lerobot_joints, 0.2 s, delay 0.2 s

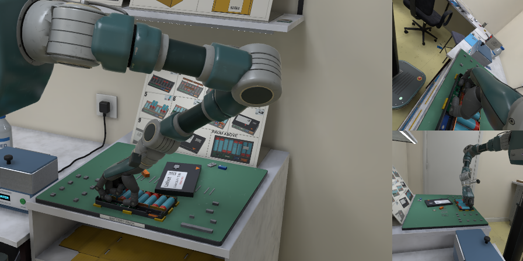R joints 71 59 -123 117 86 -21 -45, 305 -108 20, -2 1 -100, -2 100 1, 18, tips 17 24 106, 17 70 107, 6 43 73, -10 40 64, -21 39 58. Torso joints 835. Base. Camera -781 -725 677, 88 34 -34, 37 -93 4
{"j1.pos": 71.1, "j2.pos": 58.8, "j3.pos": -122.9, "j4.pos": 116.8, "j5.pos": 86.3, "j6.pos": -20.9, "j7.pos": -45.4, "grip.pos": 19, "thumb_x.pos": 17.0, "thumb_y.pos": 23.9, "thumb_z.pos": 105.8, "index_x.pos": 17.0, "index_y.pos": 69.8, "index_z.pos": 106.9, "middle_x.pos": 6.3, "middle_y.pos": 43.5, "middle_z.pos": 72.7, "ring_x.pos": -9.6, "ring_y.pos": 40.5, "ring_z.pos": 64.2, "little_x.pos": -21.1, "little_y.pos": 39.1, "little_z.pos": 57.9, "t1.pos": 835.1, "forward.pos": 0.0, "left.pos": 0.0, "turn_left.pos": 0.0}

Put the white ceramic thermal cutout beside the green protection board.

{"j1.pos": 73.2, "j2.pos": 61.3, "j3.pos": -121.1, "j4.pos": 120.1, "j5.pos": 81.2, "j6.pos": -22.3, "j7.pos": -35.4, "grip.pos": 22, "thumb_x.pos": 16.7, "thumb_y.pos": 21.7, "thumb_z.pos": 106.6, "index_x.pos": 16.8, "index_y.pos": 72.2, "index_z.pos": 107.2, "middle_x.pos": 6.3, "middle_y.pos": 43.6, "middle_z.pos": 74.0, "ring_x.pos": -9.6, "ring_y.pos": 40.6, "ring_z.pos": 65.6, "little_x.pos": -20.8, "little_y.pos": 39.1, "little_z.pos": 59.3, "t1.pos": 835.5, "forward.pos": -0.1, "left.pos": -0.1, "turn_left.pos": 0.0}
